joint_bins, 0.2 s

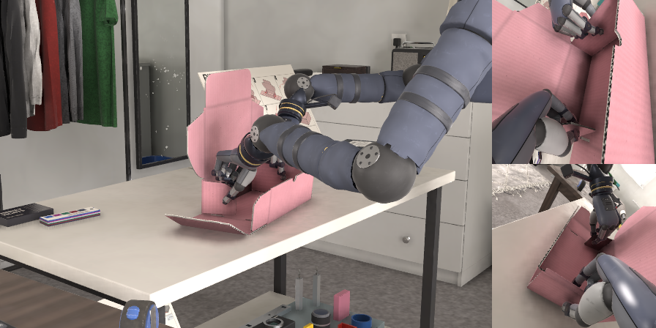R joints 47 29 -57 79 83 -65 -52, 537 -75 50, 0 4 -100, 9 100 4, 9, tips 14 26 124, 17 52 122, 7 48 63, -10 43 56, -22 42 51. L joints 23 32 -39 96 36 -42 -22, 581 130 37, 42 5 -91, -56 80 -22, 0, tips 12 -43 121, 17 -53 124, 6 -46 61, -10 -43 56, -22 -42 51. Torso joints 719. Base. Camera -45 1423 413, 40 -89 -21, -91 -41 0

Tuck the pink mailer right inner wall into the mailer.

128 129 129 128 129 128 127 37 129 129 129 127 138 130 128 125 133 128 125 131 129 126 132 128 128 128 128 128 128 128 0 128 128 128 128 128 128 128 128 128 128 128 128 128 128 128 128 128 128 128
